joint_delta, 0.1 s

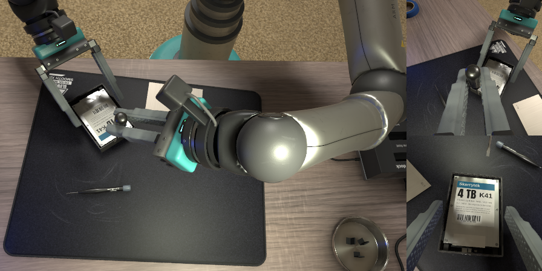R joints 66 39 -83 99 -87 42 -31, 433 36 38, 13 72 -68, 98 -19 -1, 80. L joints 51 53 -34 95 106 -77 142, 466 141 184, 21 -77 -61, -94 -33 10, 14. Torso joints 131. Camera 584 301 632, -38 -13 -92, -63 76 16

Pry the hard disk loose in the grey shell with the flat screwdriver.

R495498498496498496495500 L500500500500500500500486
